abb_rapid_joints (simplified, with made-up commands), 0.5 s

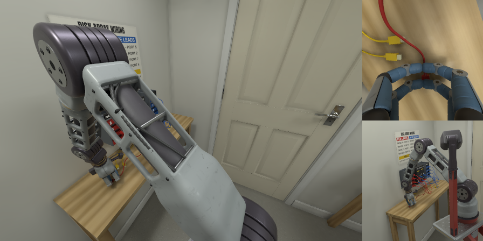R joints -18 42 109 -20 28 -143, 809 125 830, 9 -14 -99, -99 2 -10, 0, tips 18 -7 130, 18 6 130, -18 6 130, -18 -6 131. Torso joints 419. Base. Camera 277 132 1414, 65 -56 -51, -65 -76 0
MoveAbsJ [-17.6,42.1,108.6,-20.4,28.1,-142.6], v10, fine, tool0;
g_MoveTo 0.0;
Set_thumb [18.4,-6.6,130.4];
Set_index [18.4,5.7,130.4];
Set_middle [-18.4,6.2,130.4];
Set_ring [-18.4,-6.0,130.9];
Set_torso [418.9];
Set_base [0.0,0.0,0.0];

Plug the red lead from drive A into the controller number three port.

MoveAbsJ [-16.7,43.4,105.9,-12.8,33.1,-149.6], v80, fine, tool0;
Set_thumb [18.4,-4.5,129.1];
Set_index [18.4,2.7,128.4];
Set_middle [-18.4,2.5,128.2];
Set_ring [-18.4,-1.6,128.6];
